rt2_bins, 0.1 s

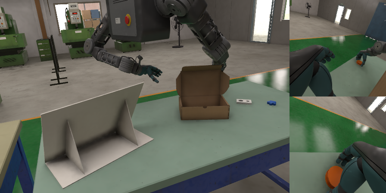R 605 65 20, -1 0 -100, 77 64 -1, 72, tips 15 3 124, 21 89 126, 4 91 126, -13 90 122. L 164 94 186, 61 -48 -63, -68 -73 -9, 96, tips 15 25 115, 21 -119 116, 4 -119 117, -13 -120 114. Base. Camera -525 -903 521, 47 81 -35, 85 -52 -7

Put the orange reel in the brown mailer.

0 128 128 126 128 128 128 85 128 129 128 128 128 128 128 127 128 128 128 128 128 128 128 128 128 128 0 128 128 128 128 128 128 128 128 128 128 128 128 128 128 128
